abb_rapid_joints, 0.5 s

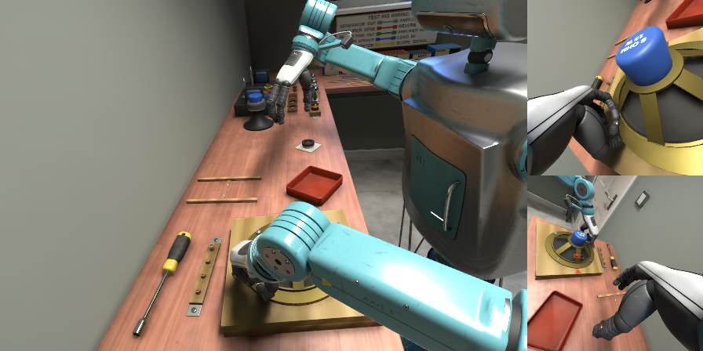R joints 123 50 -71 123 94 -83 43, 458 -136 1063, 0 0 -100, 83 56 0, 81, tips 15 -1 124, 21 94 126, 4 95 126. L joints 102 53 -86 96 93 -55 -8, 594 206 877, 0 0 -100, -65 76 0, 0, tips 13 -38 106, 24 -56 108, 7 -44 76. Torso joints 176. Base. Camera 575 529 1310, -3 -85 -53, -99 10 -10
T_ROB_R: MoveAbsJ [123.4,50.2,-71.3,122.7,93.8,-83.1,42.7], vmax, fine, tool0;
T_ROB_R: g_MoveTo 80.7;
T_ROB_R: Set_thumb [14.6,-1.3,124.2];
T_ROB_R: Set_index [21.0,94.2,125.5];
T_ROB_R: Set_middle [4.3,94.8,125.5];
T_ROB_L: MoveAbsJ [101.8,52.8,-86.0,95.9,93.4,-55.3,-8.2], vmax, fine, tool0;
T_ROB_L: g_MoveTo 0.0;
T_ROB_L: Set_thumb [12.5,-37.6,105.7];
T_ROB_L: Set_index [24.0,-55.7,107.9];
T_ROB_L: Set_middle [6.8,-44.3,75.8];
Set_torso [175.7];
Set_base [0.0,0.0,0.0];

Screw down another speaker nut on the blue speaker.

T_ROB_R: g_MoveTo 80.9;
T_ROB_R: Set_thumb [14.7,-1.6,124.3];
T_ROB_R: Set_index [21.0,94.6,125.6];
T_ROB_R: Set_middle [4.4,95.6,125.5];
T_ROB_L: g_MoveTo 2.2;
T_ROB_L: Set_thumb [9.4,-34.1,105.9];
T_ROB_L: Set_index [26.8,-59.8,108.0];
T_ROB_L: Set_middle [6.7,-44.3,75.1];
